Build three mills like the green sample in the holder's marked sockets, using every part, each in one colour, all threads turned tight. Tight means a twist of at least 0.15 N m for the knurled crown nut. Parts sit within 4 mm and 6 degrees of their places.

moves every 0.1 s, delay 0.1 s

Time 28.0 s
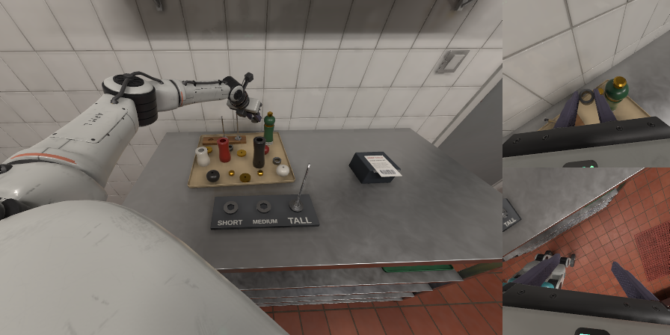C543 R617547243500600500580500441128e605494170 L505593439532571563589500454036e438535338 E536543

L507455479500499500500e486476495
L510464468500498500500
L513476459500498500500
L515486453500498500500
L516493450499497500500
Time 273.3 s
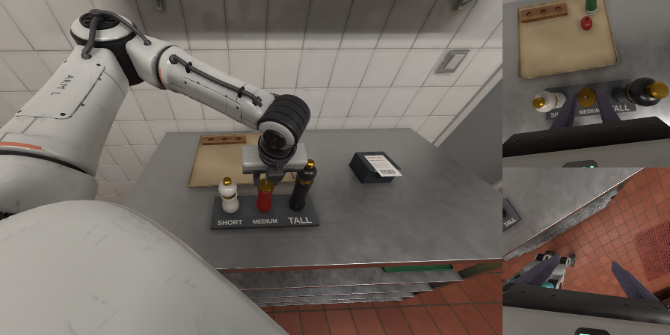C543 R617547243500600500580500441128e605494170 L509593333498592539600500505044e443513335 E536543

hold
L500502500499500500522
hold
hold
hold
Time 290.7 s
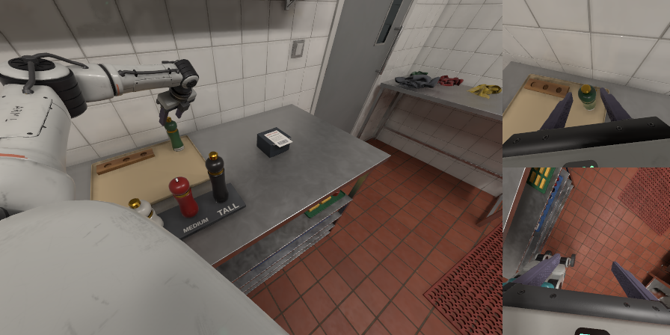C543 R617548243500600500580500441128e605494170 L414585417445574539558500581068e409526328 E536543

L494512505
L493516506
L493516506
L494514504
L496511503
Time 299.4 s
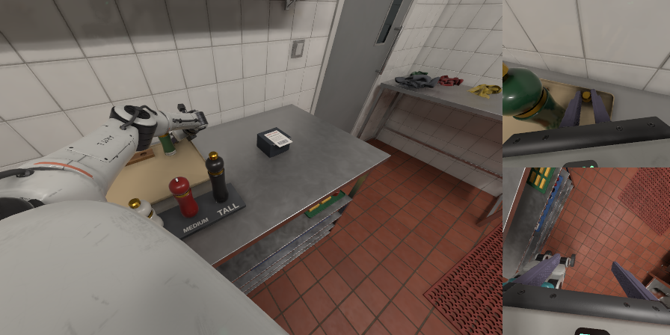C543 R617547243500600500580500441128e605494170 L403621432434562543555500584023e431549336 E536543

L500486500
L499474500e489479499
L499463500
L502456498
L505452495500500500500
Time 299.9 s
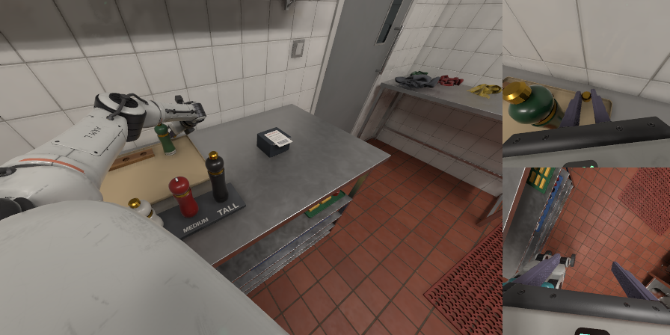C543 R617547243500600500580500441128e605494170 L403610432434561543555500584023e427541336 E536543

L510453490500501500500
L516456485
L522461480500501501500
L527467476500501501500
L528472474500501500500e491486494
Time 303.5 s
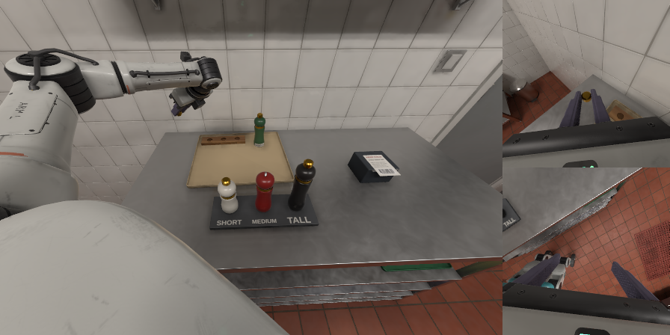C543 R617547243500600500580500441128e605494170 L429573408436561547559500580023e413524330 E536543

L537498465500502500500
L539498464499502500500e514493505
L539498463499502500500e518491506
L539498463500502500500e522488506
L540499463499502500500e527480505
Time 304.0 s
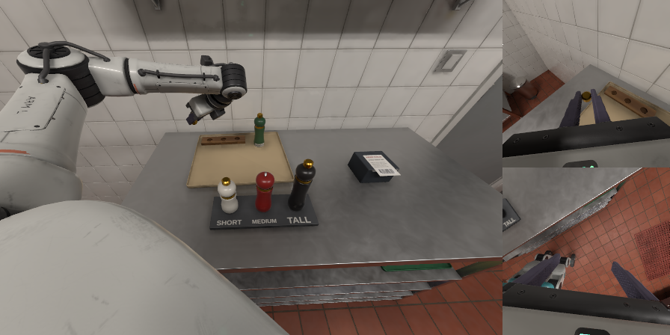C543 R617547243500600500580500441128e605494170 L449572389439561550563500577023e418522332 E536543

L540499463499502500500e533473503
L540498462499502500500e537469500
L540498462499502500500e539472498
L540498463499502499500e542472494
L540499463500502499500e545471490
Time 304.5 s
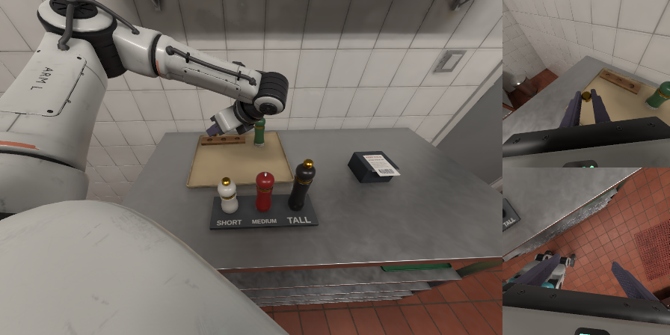C543 R617547243500600500580500441128e605493170 L471571368441561553567500574023e436508333 E536543

L540498463500502500500e546473487
L539498463499503500500e546479485
L539499463499503500500e545482482
L539499464e545485479
L537499466500502499500e542487476
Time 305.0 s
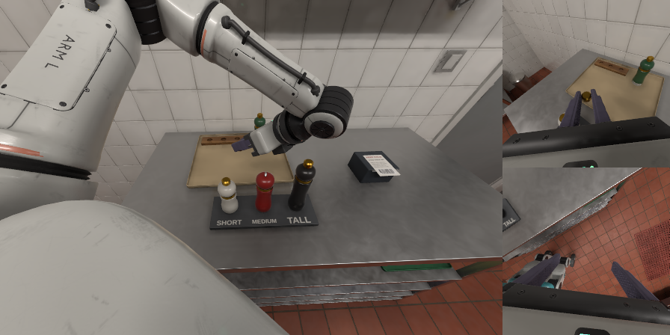C543 R617547243500600500580500441128e605493170 L492570347444561556571500571023e462495325 E536543

L534500469e537489476
L523505478499502500500e527497485
L512509488e515503494
L504507496
hold
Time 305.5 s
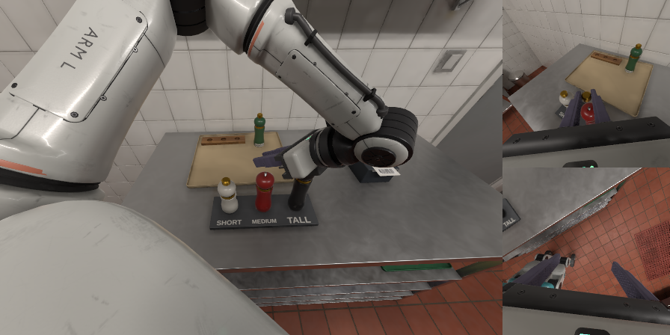C543 R617547243500600500580500441128e605493170 L505572335446562557573500569023e480492315 E536543

L500500500
hold
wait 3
L502500498
L505501497
L506503496
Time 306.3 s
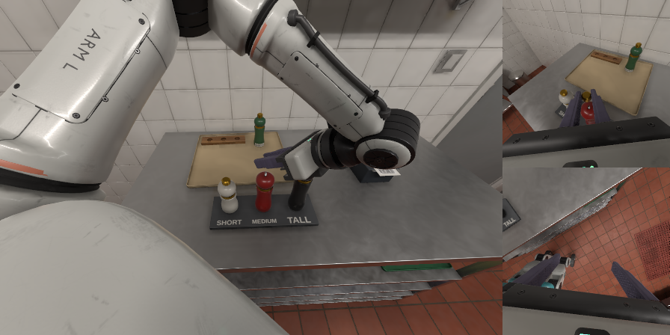C543 R617547243500600500580500441128e605493170 L506572334446562557573500569023e480492315 E536543

L505504495
L503505496
L502506498
L501506499
L501505500
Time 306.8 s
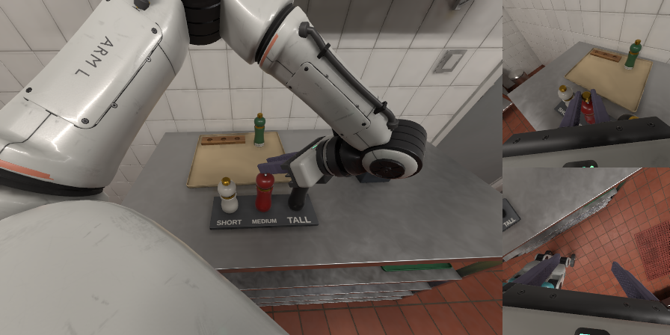C543 R617547243500600500580500441128e605493170 L508575333446562557573500569023e483494314 E536543

L500506500
L500507500
L500507500
L500506500
hold
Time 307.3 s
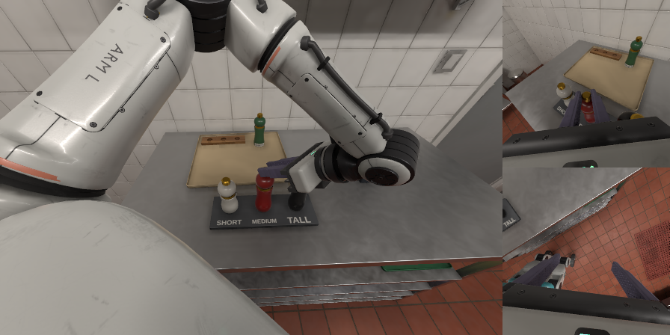C543 R617547243500600500580500441128e605493170 L508579333446562557573500569023e485496315 E536543

hold
L500502500
hold
L500502500500500500510
hold
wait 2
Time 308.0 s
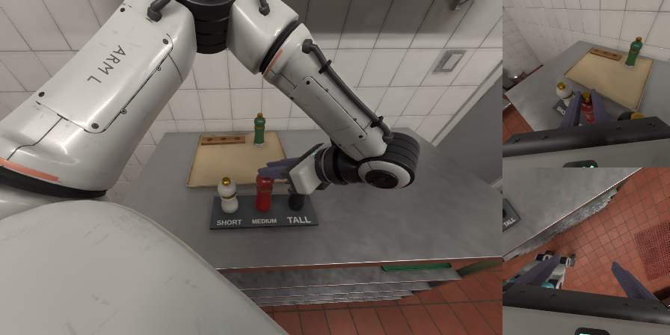C543 R617547243500600500580500441128e605494170 L508579332446561557573500569031e485497315 E536543

L500500501499500499500
L500500500497500497500
L500501500495500495500
L500502500492500492500
L500502500489500489500
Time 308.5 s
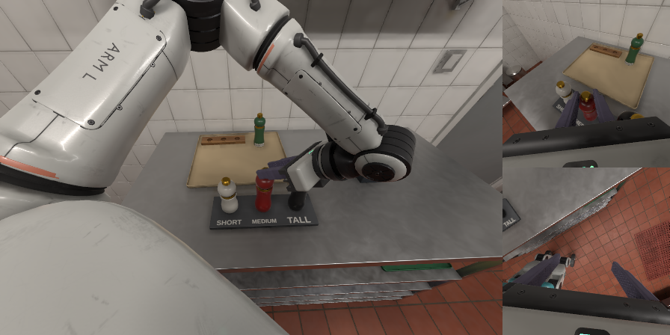C543 R617547243500600500580500441128e605493170 L508579333448566555572500569033e482496317 E536543

L500502500488500488500e466495513
L500502500487500488500
L501502499487500488500
L500502499487500487500
L500501500487500487500
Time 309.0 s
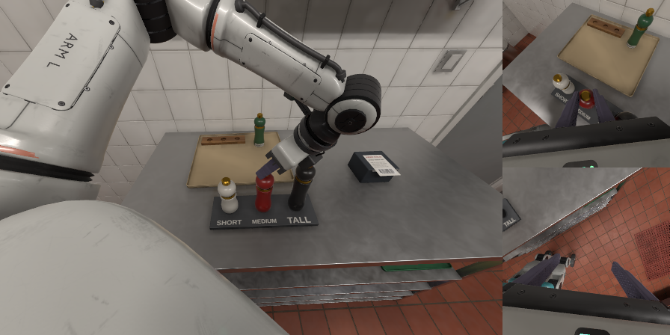C543 R617547243500600500580500441128e605494170 L508581332465586537573500569033e464495324 E536543

L500501500487500488500
L501501499487500488500
L502501499487500488500e466511506
L501500499488500488500
L501500499490500489500
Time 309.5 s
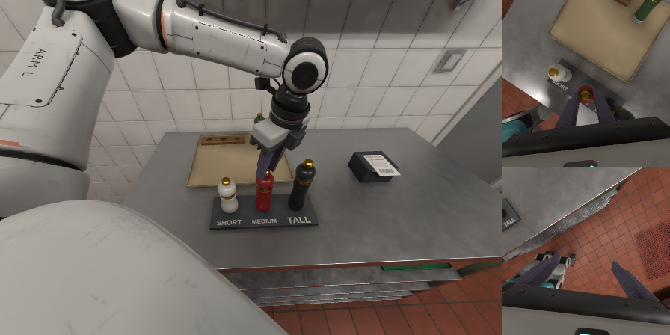C543 R617547243500600500580500441128e605494170 L509581332487598513573500569033e444501330 E536543

L500500499492500492500
L500500500495500495500
L501500500497500498500
hold
hold
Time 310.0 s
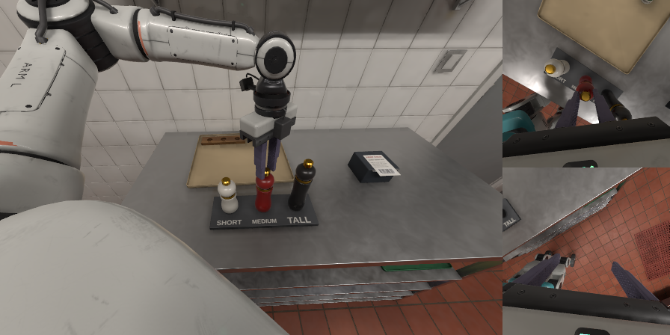C543 R617547243500600500580500441128e605494170 L509581332500600500573500569033e434506331 E536543

hold
hold
L500500500500498500500
L500500500500486500500
L500500500500472500500e501494498
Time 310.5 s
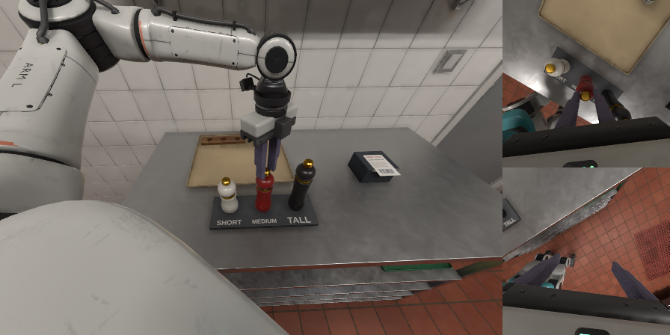C543 R617547243500600500580500441128e605493170 L509581332500600500566500575033e434506331 E536543

L500500500500461500500
L500500500500453500500e501491496
L500500500500450500500
L500500499500450500500
L500500500500450500500e502490495
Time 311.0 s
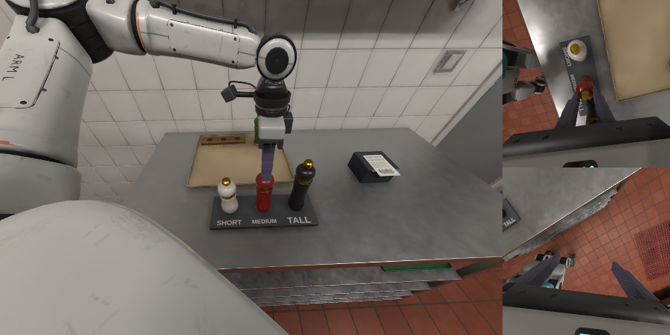C543 R617547243500600500580500441128e605494170 L509581332500600500496500600033e434503330 E536543

L500500500500449500500
L500499500499449500500e500498499
L500500500499450500500
L500500501500450500500
L500500500500450500500e499502501
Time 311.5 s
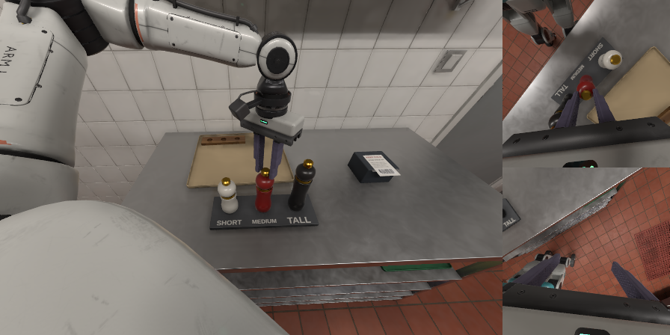C543 R617547243500600500580500441128e605494170 L509581332500600500416500554033e435500328 E536543

L500500499500449500500
L499501500500449500500e499501500
L500500500500450500500
L500500500500451500500
L500499500500455500500e499502501
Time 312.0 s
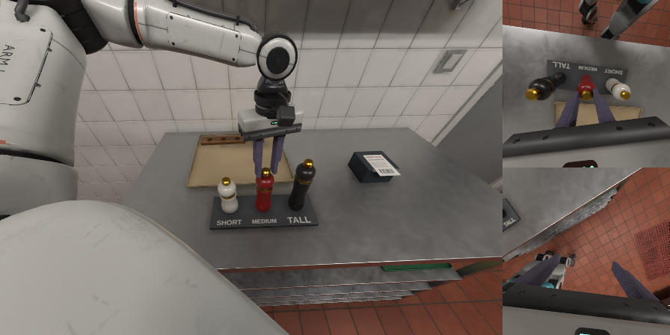C543 R617547243500600500580500441128e605494170 L509581332500600500408500462033e435499328 E536543

L500500500500463500500
L500501500500478499500
hold
hold
hold
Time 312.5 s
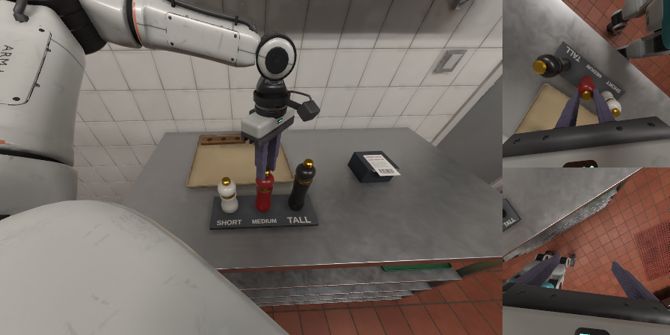C543 R617547243500600500580500441128e605493170 L509581332500600500434500425033e435499328 E536543

L500500500500500500486
hold
hold
hold
L500500500500503500500
L500500500500515500495
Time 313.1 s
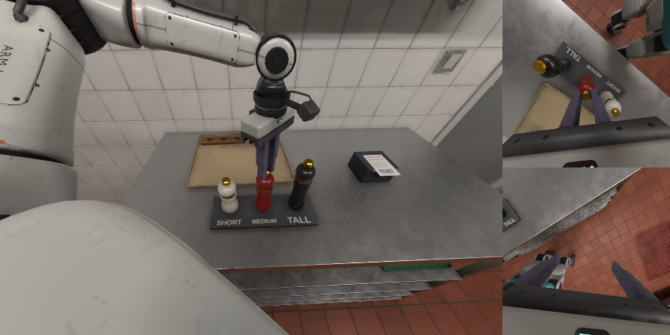C543 R617547243500600500580500441128e605493170 L509581332500600500433501426024e435499328 E536543

L500501500500528500500
L500501501500540500500
L500502501500548501500
L500502500500551501500e500509505
L500502500500552500500
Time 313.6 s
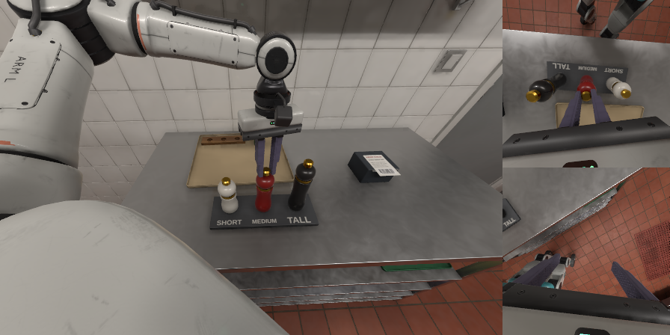C543 R617547243500600500580500441128e605494170 L509581332500600500401500484024e434504330 E536543

L500502500500552500500e499507503
L500502500500551500500
L500502500500551500500
L500502500501552500500e500507503
L500502500501552500500
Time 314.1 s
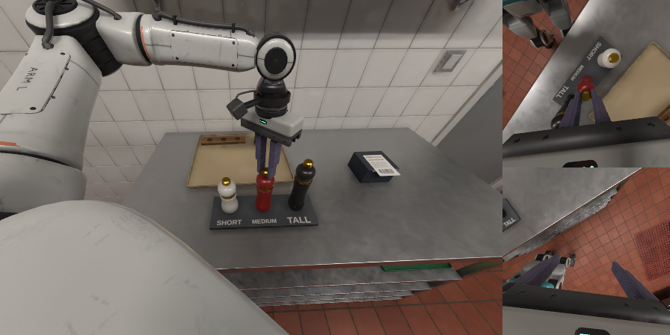C543 R617547243500600500580500441128e605494170 L509581332500600500432501573024e434508332 E536543

L500502501500552500500
L499502501500552501500e500506502
L499502501501552500500
L500502500501552500500
L500502500501552500500e501505502
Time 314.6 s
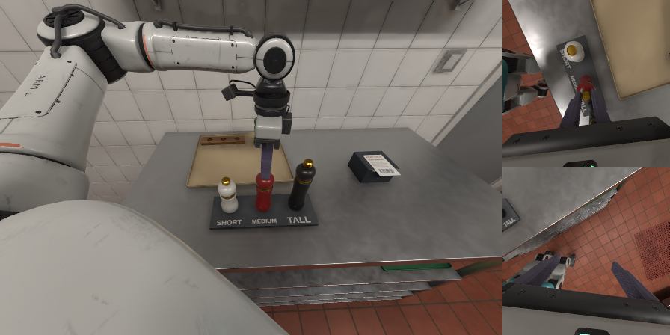C543 R617547243500600500580500441128e605494170 L509581332501600500524500597024e433512334 E536543

L500502500500551500500
L500502500500551500500
L500502500501552500500e501504501
L500502500501552500500
L500502500500552500500
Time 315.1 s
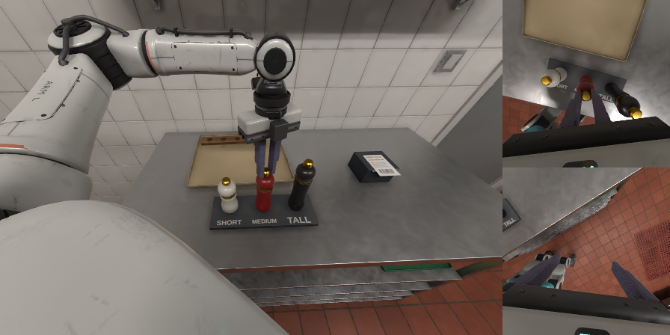C543 R617547243500600500580500441128e605493170 L509581332500600500594500534024e433515335 E536543

L500502501500552500500e500506502
L500501501500552500500
L500501500500552500500e500504501
L500501500500552500500
L500501500500550500500
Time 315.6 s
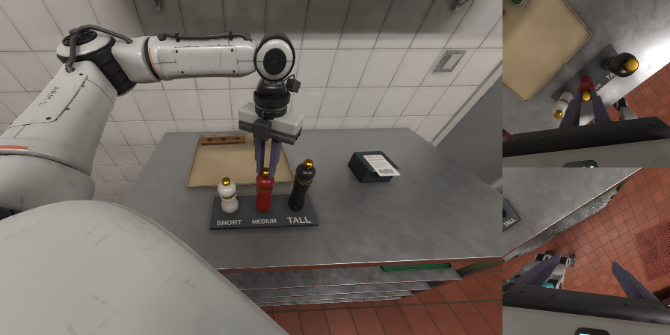C543 R617547243500600500580500441128e605494170 L509581332500600500580500441024e434518335 E536543

L500501500500544500500e501503501
L500501500501536500500
L500501500501525500500
L500501501500514500500
L500501501500506500500
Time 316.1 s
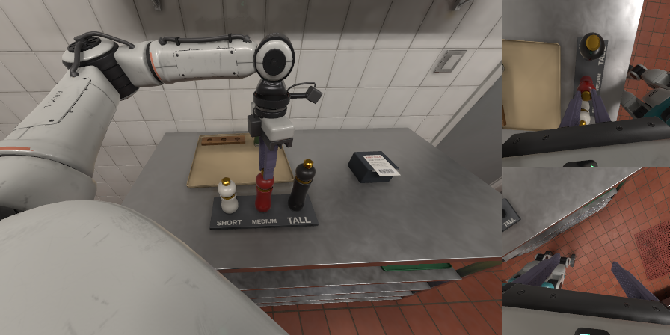C543 R617547243500600500580500441128e605494170 L509582332500600500526500403024e434520336 E536543

hold
hold
L500501500500500500510
hold
hold
hold
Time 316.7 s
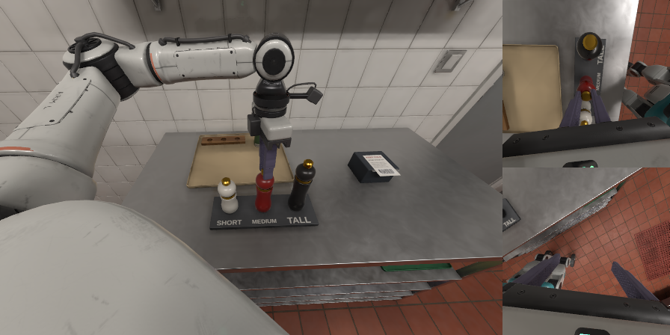C543 R617547243500600500580500441128e605494170 L509582332501600500523500403024e434520336 E536543

hold
hold
L500500500500492500500
L500500500500478500500
L500500500500465500500e501493498
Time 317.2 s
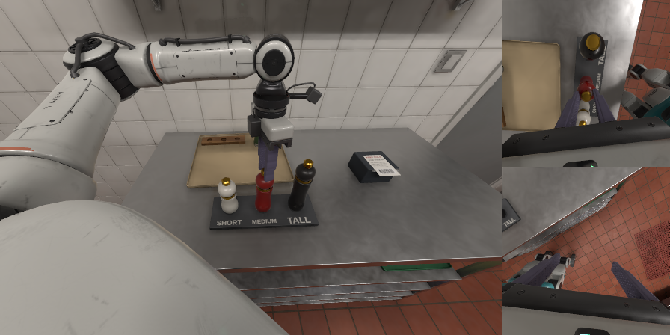C543 R617547243500600500580500441128e605494170 L509582332500600500532500405034e434520336 E536543

L500500500500455500500
L500499500500450500500
L500500500500448500500
L500500500500448500500e501492498
L501500500500448500500
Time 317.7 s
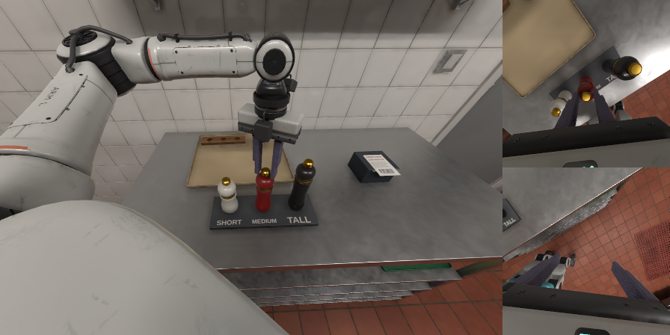C543 R617547243500600500580500441128e605493170 L509582332500600500594500465034e433518335 E536543

L500499500500448500500
L500500500500448500500e500496499
L500500500500447500500
L500500500499447500500e500493498
L500500500499448500500
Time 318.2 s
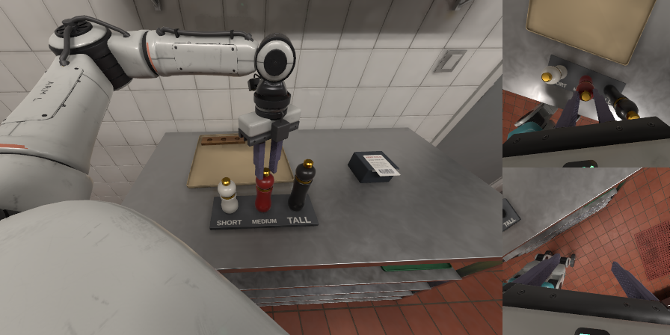C543 R617547243500600500580500441128e605494170 L509582332500600500580500560034e434515335 E536543

L500499500500448500500
L500500500500448500500e500492497
L500500500500448500500
L500499500500448500500
L500499500500448500500e501494498
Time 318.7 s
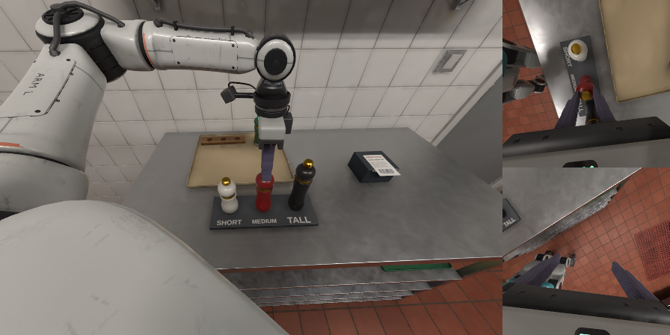C543 R617547243500600500580500441128e605494170 L509581332500600500493500600034e433511333 E536543

L500500500500448500500
L500500500500448500500e501492497
L500500500499448500500
L500500500499448500500e500493497
L500500500500448500500
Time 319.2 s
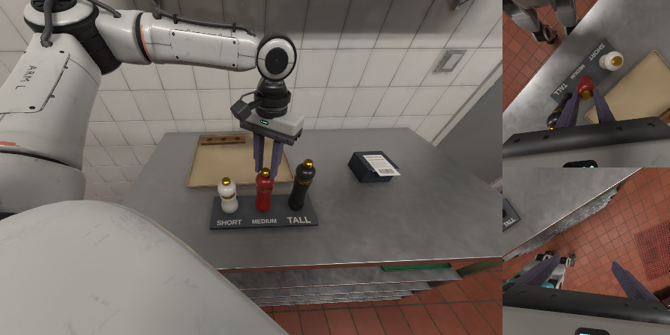C543 R617547243500600500580500441128e605494170 L509581332500600500413500549034e434507332 E536543

L500499500500448500500e501490496
L500500500500448500500
L500500500500448500500
L500500499500451500500e501491495
L500500500500457500500
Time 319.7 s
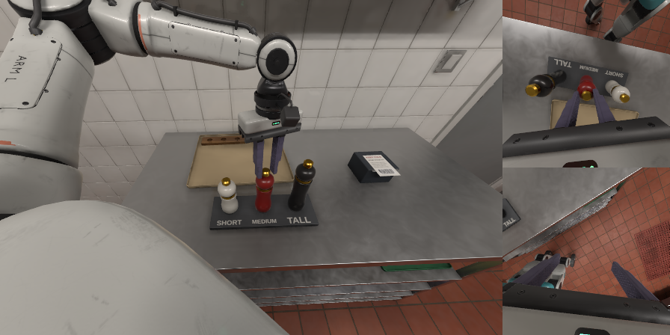C543 R617547243500600500580500441128e605494170 L509582332500600500411500454034e435503330 E536543

L500500500500469500500
L500500500500486500500
hold
L500500500
hold
L500500500500500500486
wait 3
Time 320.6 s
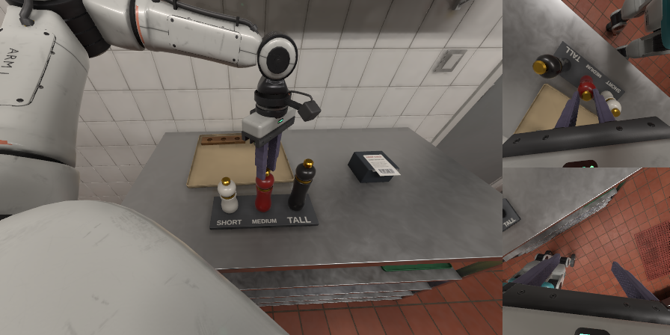C543 R617547243500600500580500441128e605493170 L509581332500600500433500425034e435500329 E536543

hold
hold
L500500500500508500500
L500500500500521500494
L500500500500535500500e498505503
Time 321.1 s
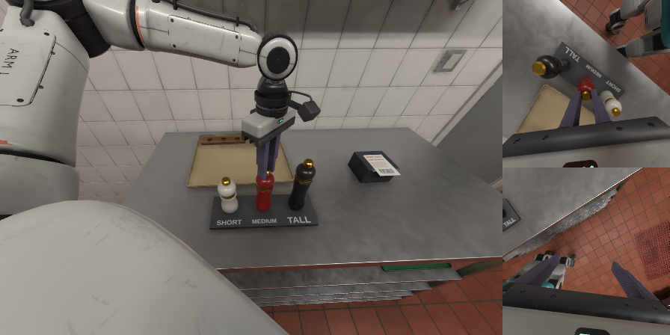C543 R617547243500600500580500441128e605493170 L509581332500600500430500429024e435501329 E536543

L500500500500545500500
L500500500500550500500e498507503
L500500501500551500500
L500500501500551500500
L500500500500552500500e499507503
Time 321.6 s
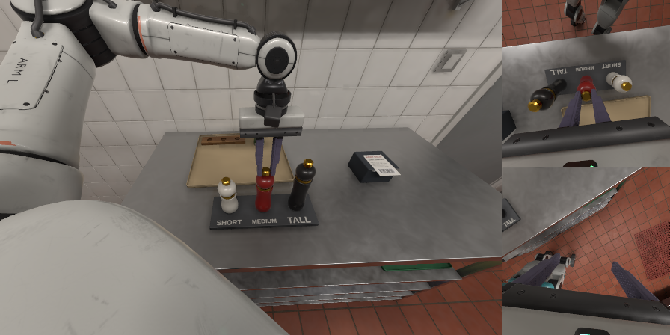C543 R617547243500600500580500441128e605493170 L509581332500600500401500513024e434506331 E536543

L500500500501552500500
L500500500501552500500
L500500500500552500500e499507503
L500500501500551500500
L500500500500551500500e500504502
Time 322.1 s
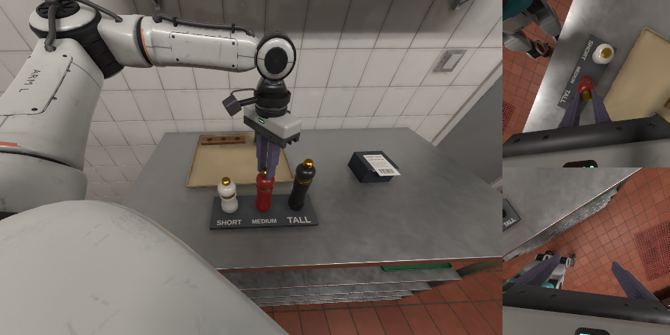C543 R617547243500600500580500441128e605493170 L509581332500600500448500585024e434509333 E536543

L500500500501552500500
L500500500501552500500
L500500501501552500500e500505501
L500500501500552500500
L501500500500552500500
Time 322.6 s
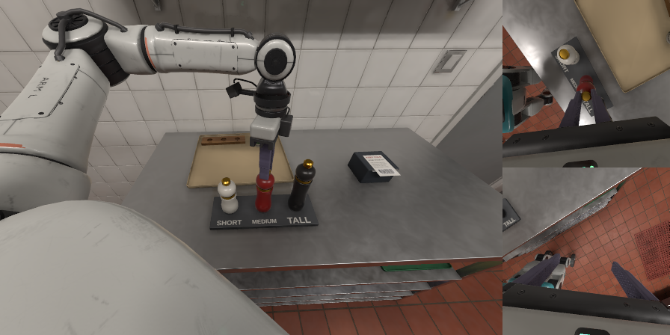C543 R617547243500600500580500441128e605494170 L509581332500600500551500586024e434513334 E536543

L500500500501552500500e500505502
L500500500501551499500
L500500500500551499500e499504501
L501500500500552500500
L501500500500552500500
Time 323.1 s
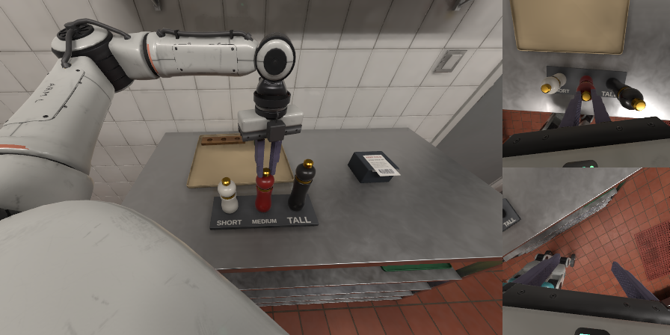C543 R617547243500600500580500441128e605494170 L509582332500600500600500506024e434516335 E536543

L500501500500552500500e499504501
L500501500500552500500
L500501500500551500500
L500501500500547500500e499504501
L499501500500541500500
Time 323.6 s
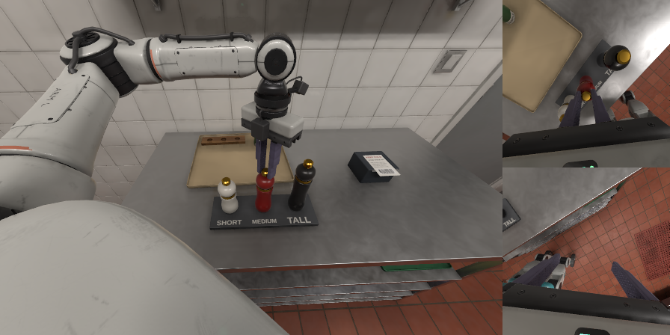C543 R617547243500600500580500441128e605494170 L509582332500600500567500426024e434519336 E536543

L499500500500531500500
L500500501500519500500
L500500501500510500500
L500500500
hold
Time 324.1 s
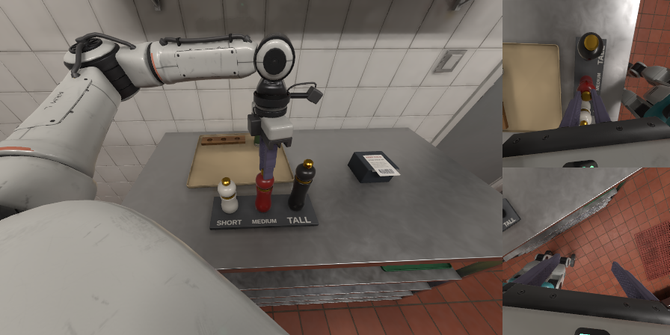C543 R617547243500600500580500441128e605494170 L509582332500600499524499403024e434520336 E536543

hold
hold
L500500500500500500510
hold
hold
hold
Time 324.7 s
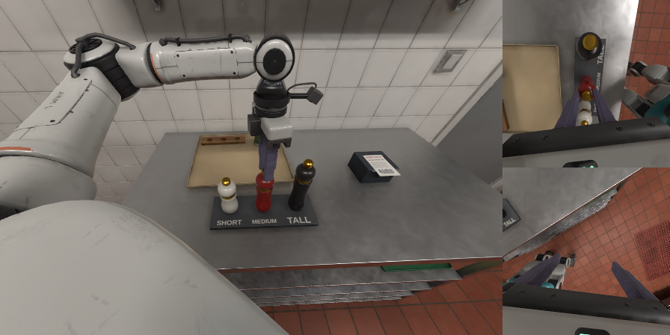C543 R617547243500600500580500441128e605494170 L509582332500600500523500403034e434520336 E536543

L500500500500492500500
L500500500500478500500e500496499
L500500500500465500500
L500500500500455500500
L500500500500450500500e500493498
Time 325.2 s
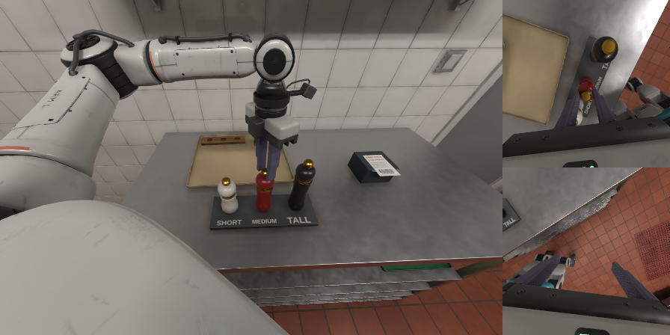C543 R617547243500600500580500441128e605494170 L509582332500600500559500419034e434519336 E536543

L500500500500448500500
L500500500500447500500
L500500500500448500500e501495499
L500500500500448500500
L500500500500448500500e500494498
